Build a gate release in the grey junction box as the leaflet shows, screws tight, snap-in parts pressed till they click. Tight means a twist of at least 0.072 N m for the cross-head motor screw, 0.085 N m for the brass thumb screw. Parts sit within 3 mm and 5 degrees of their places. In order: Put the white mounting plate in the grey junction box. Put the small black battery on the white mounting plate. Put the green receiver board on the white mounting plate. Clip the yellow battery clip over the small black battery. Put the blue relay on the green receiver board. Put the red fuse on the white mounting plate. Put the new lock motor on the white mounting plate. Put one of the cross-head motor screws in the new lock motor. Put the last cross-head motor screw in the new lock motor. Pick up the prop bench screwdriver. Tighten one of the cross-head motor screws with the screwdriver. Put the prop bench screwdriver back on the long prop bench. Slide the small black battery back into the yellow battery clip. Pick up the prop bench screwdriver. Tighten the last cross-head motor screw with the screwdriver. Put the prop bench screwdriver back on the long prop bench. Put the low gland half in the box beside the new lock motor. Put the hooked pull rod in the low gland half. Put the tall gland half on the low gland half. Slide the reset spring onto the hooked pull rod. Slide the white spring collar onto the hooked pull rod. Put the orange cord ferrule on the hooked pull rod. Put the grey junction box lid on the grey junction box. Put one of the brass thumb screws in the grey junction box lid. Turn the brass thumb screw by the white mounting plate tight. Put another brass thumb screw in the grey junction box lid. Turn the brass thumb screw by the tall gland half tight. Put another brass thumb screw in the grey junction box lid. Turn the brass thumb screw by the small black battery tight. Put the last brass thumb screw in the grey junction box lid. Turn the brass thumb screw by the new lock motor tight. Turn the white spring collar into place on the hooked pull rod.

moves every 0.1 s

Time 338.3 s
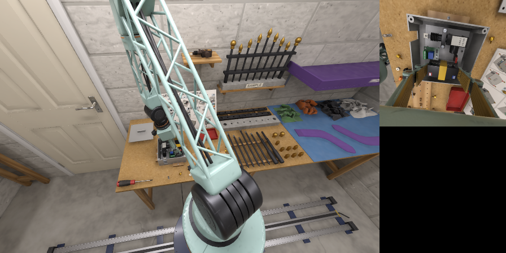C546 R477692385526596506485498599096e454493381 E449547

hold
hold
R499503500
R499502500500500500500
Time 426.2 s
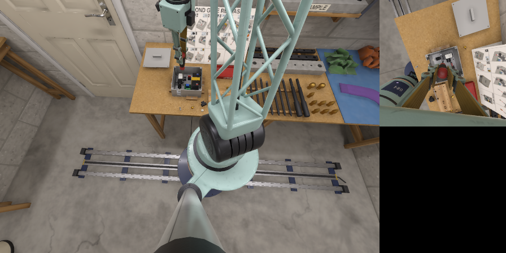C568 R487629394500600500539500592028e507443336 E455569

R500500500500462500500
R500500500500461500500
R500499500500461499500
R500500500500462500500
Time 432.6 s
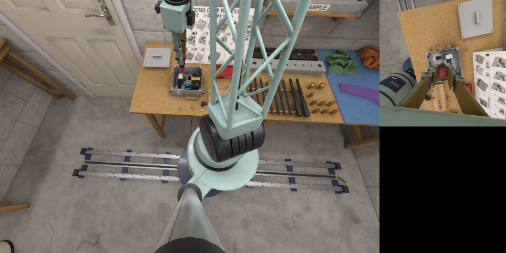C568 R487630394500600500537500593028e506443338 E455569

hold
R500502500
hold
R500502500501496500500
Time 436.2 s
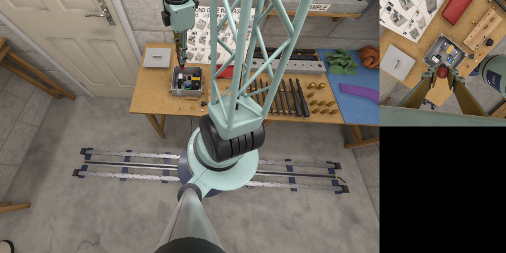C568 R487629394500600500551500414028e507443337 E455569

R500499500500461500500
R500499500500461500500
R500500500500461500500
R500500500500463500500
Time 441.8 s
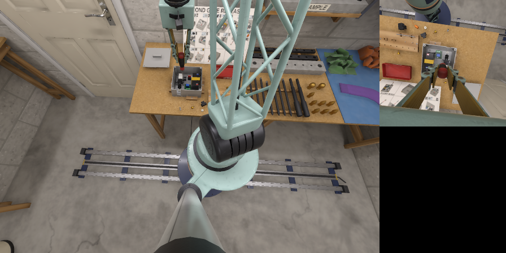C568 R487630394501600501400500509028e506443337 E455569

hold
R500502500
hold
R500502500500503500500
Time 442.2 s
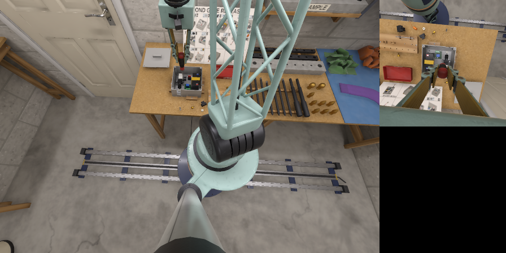C568 R487630394501600500401500511028e506443337 E455569

R500502500500513500500
R500502500500524500500
R500502500500529500500
R500502500500528501500
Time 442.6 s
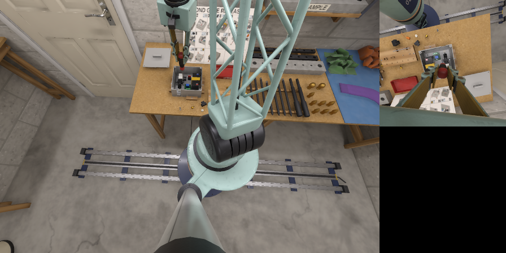C568 R487630394501600500408501539028e506443337 E455569

R500502500500517501500
R500502500500507500500
hold
hold
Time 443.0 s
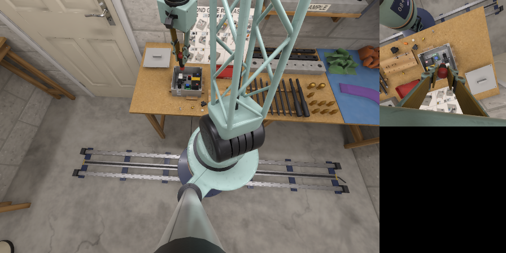C568 R487630394501600500414500552028e506443337 E455569

R500502499500494500500
R500502499500489500500
R500500500499492500500
R500498500499497500500
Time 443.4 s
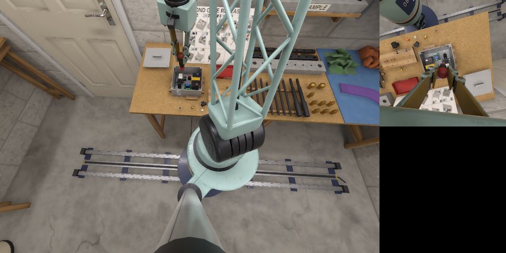C568 R487630394501600501409500542028e506443337 E455569

R500496500
R500496499
R500498501
R500499501
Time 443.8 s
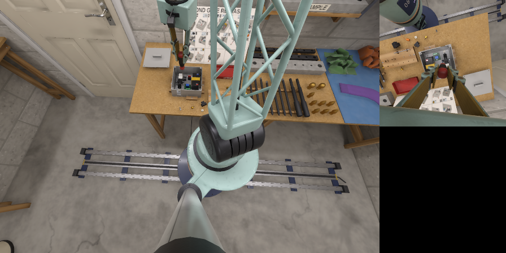C568 R487628394501600500409501542028e507443336 E455569

hold
hold
R500496500500499500500
R500493500500496500500
R499495500500483500500
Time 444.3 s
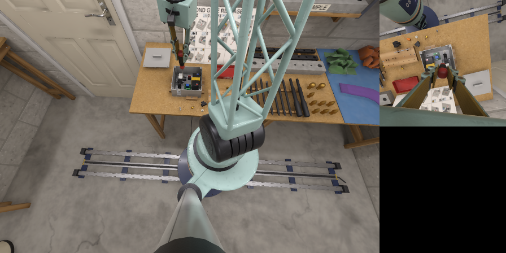C568 R487627394500600500408500540028e507442335 E455569

R497499500500468500500
R496501500500461500500
R496500500500460500500
R496500500500461500500
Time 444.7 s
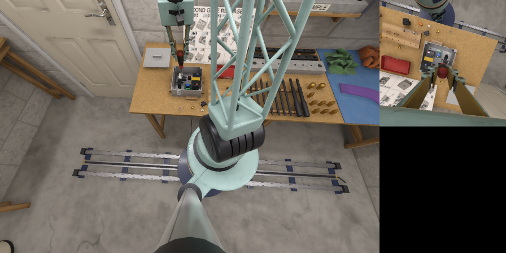C568 R486627394500600500401500486028e507442334 E455569

R496500500500461500500
R497500500500460500500
R497499500500460500500
R496499500500460500500
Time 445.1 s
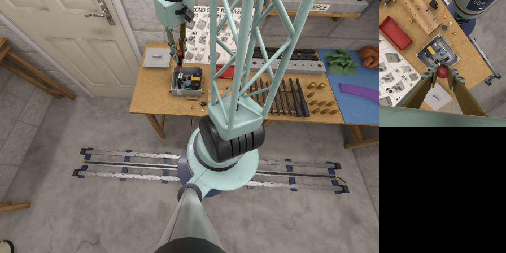C568 R484627394500600500422501437028e506442334 E455569

R496500500500461500500
R496500501500461500500
R496500500500460500500
R496500500500460500500
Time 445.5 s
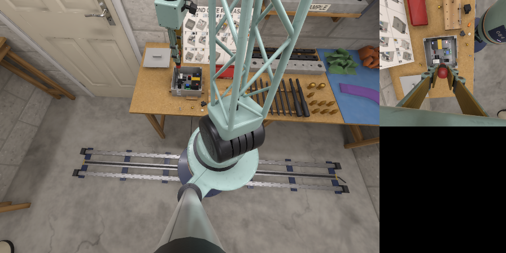C568 R482627394500600501472501404028e505442335 E455569

R496500500500460500500
R497499500500460501500
R497499500500460501500
R497500501500460500500
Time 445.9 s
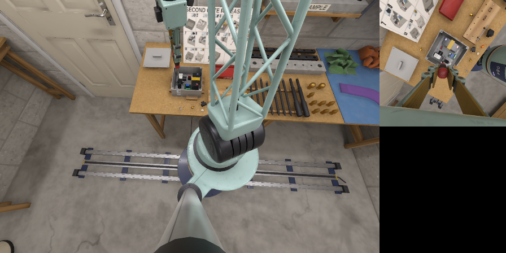C568 R481627394500600500534501406028e505443335 E455569

R496500501500463500500
R497500500500477500500
hold
hold
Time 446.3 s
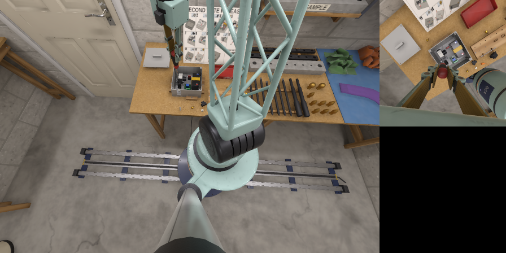C568 R479627394500600500570500429028e504443335 E455569

R501500500500500500500
R500500500500497500500
R498499500500482500500
R497499500500467500500
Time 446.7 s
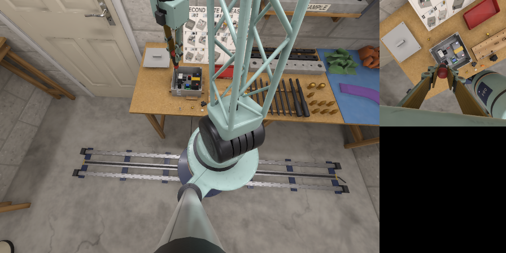C568 R479627394499600500574501433028e504443335 E455569

R497500501500461500500
R496500501500461500500
R496500500500461500500
R496500500500463500500
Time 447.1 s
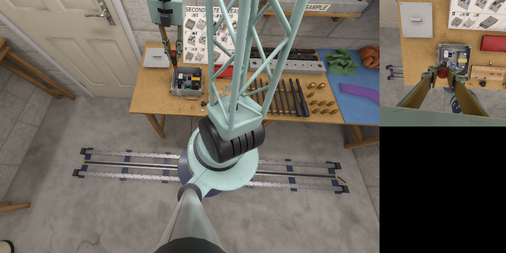C568 R478627395500600500599500486028e503443335 E455569

R498500501500473500500
R499500500500486500500
R500500500501494500500
hold
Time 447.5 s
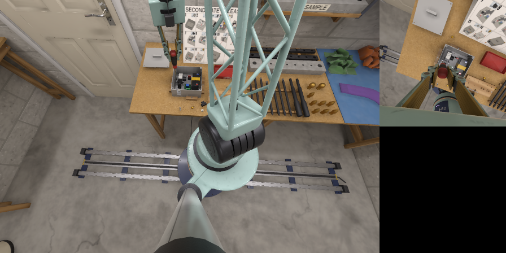C568 R477627395500600500598500521028e503443335 E455569

hold
R500502500
R500505500
R500506500
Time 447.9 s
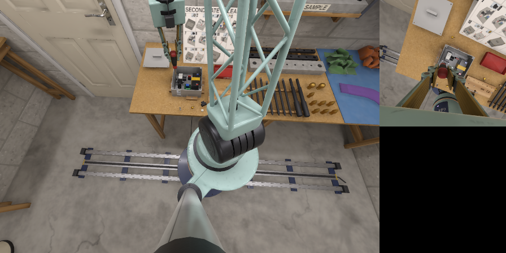C568 R477627395500600501598500521028e502443336 E455569

R500505500
R500505500
R500504500
R501503500
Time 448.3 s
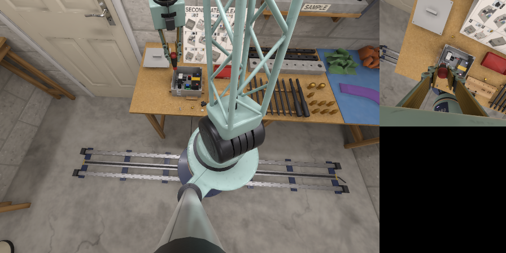C568 R477630395500600500598500521028e502444338 E455569

hold
R500503500
hold
R500503500500502500500
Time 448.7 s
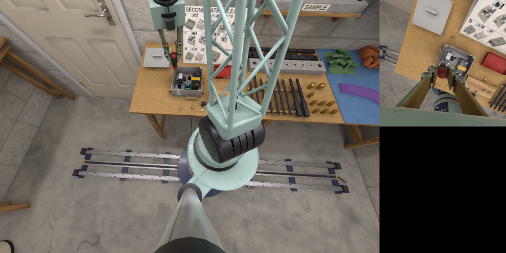C568 R477630395500600501598500521028e502444338 E455569

R500503500500512500500
R500503500500524500500
R500503500500530500500
R500503500500530500500
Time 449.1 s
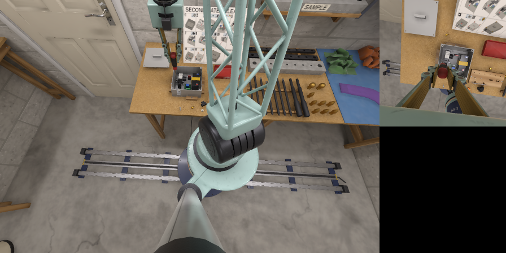C568 R477630395500600501600500490028e502444338 E455569

R500503500500530500500
R500503500500529500500
R500503500500518500500
hold
